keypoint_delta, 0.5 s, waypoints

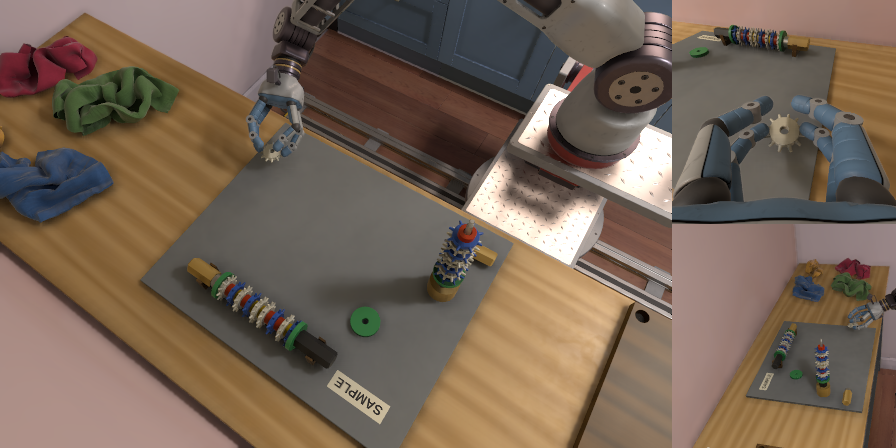R -166 778 608, -22 42 -88, -97 -1 24, 19, tips 18 -19 145, 18 16 145, -18 27 147, -18 -27 146. Base. Camera 853, -3 88 47, 100 4 0

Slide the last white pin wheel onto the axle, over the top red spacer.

R598392400531499500537499487t500500500i500500500m500490497r500510498
